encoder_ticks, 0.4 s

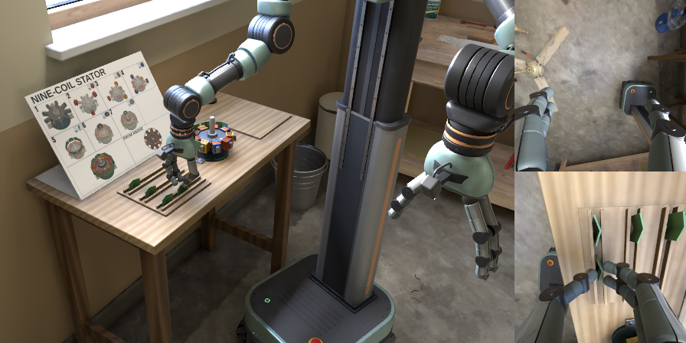R joints 4 -8 71 -12 -74 78, 424 -193 55, 2 -7 -100, 28 -96 8, 7, tips 0 -13 146, 12 12 147, -12 12 147. L joints 18 55 85 54 -105 86, 464 547 375, 0 0 -100, 0 -100 0, 126, tips 0 75 145, 12 -74 147, -12 -74 147. Torso joints 945. Base. Camera 1031 795 835, -56 -63 -54, -76 65 4
2091,1961,2856,1908,1206,2930,7,0,-13,146,12,12,147,-12,12,147,2252,2670,3015,2657,854,3024,126,0,75,145,12,-74,147,-12,-74,147,945,0,0,2048

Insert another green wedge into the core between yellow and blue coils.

2103,1966,2814,1913,1234,2933,0,0,-9,145,12,8,146,-12,7,146,2251,2671,3016,2658,854,3024,126,0,75,145,12,-74,147,-12,-74,147,945,0,0,2048
